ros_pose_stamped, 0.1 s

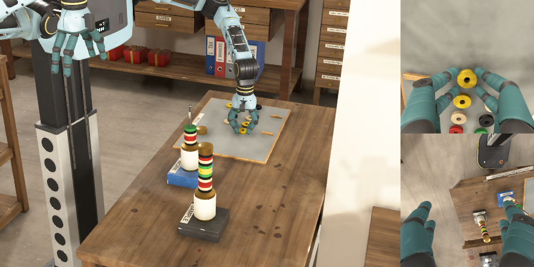R 343 -378 452, 0 0 -100, 0 100 0, 112, tips 19 -66 131, 19 66 131, -19 66 131, -19 -66 131. L 475 258 28, 0 0 -100, -93 -38 1, 23, tips 19 19 131, 19 -21 131, -19 -21 131, -19 21 131. Base. Camera 1265 -1345 953, -45 76 -47, 85 52 1
right_pose: {position: {x: 0.3433, y: -0.3780, z: 0.4522}, orientation: {x: 0.000, y: -1.000, z: 0.000, w: 0.001}}
right_gripper: {position: 0.1117}
right_thumb: {thumb_x: 0.0186, thumb_y: -0.0659, thumb_z: 0.1311}
right_index: {index_x: 0.0186, index_y: 0.0658, index_z: 0.1312}
right_middle: {middle_x: -0.0186, middle_y: 0.0658, middle_z: 0.1312}
right_ring: {ring_x: -0.0186, ring_y: -0.0657, ring_z: 0.1312}
left_pose: {position: {x: 0.4746, y: 0.2576, z: 0.0277}, orientation: {x: 0.830, y: -0.558, z: 0.000, w: 0.003}}
left_gripper: {position: 0.0232}
left_thumb: {thumb_x: 0.0189, thumb_y: 0.0189, thumb_z: 0.1314}
left_index: {index_x: 0.0186, index_y: -0.0205, index_z: 0.1311}
left_middle: {middle_x: -0.0186, middle_y: -0.0206, middle_z: 0.1310}
left_ring: {ring_x: -0.0186, ring_y: 0.0214, ring_z: 0.1307}
base: {forward: 0.0000, left: 0.0000, turn_left: 0.000}

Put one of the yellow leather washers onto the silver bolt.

right_pose: {position: {x: 0.3434, y: -0.3783, z: 0.4522}, orientation: {x: 0.000, y: -1.000, z: 0.000, w: 0.001}}
right_thumb: {thumb_x: 0.0186, thumb_y: -0.0658, thumb_z: 0.1312}
right_index: {index_x: 0.0186, index_y: 0.0657, index_z: 0.1312}
right_middle: {middle_x: -0.0186, middle_y: 0.0657, middle_z: 0.1312}
left_pose: {position: {x: 0.4747, y: 0.2564, z: 0.0239}, orientation: {x: 0.830, y: -0.558, z: 0.001, w: 0.003}}
left_gripper: {position: 0.0136}
left_thumb: {thumb_x: 0.0189, thumb_y: 0.0130, thumb_z: 0.1309}
left_index: {index_x: 0.0186, index_y: -0.0156, index_z: 0.1311}
left_middle: {middle_x: -0.0186, middle_y: -0.0157, middle_z: 0.1310}
left_ring: {ring_x: -0.0186, ring_y: 0.0174, ring_z: 0.1307}
base: {forward: 0.0002, left: -0.0001, turn_left: 0.000}
